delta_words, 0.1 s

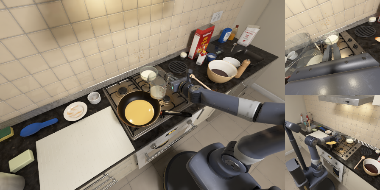R 171 547 575, -36 35 86, 92 -1 38, 9. Base. Camera 792, -1 78 63, 100 1 0

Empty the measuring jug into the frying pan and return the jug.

R left 2 up 2 away 1 tipaway 2 ccw 1 tipright 4 close 9 B500500500
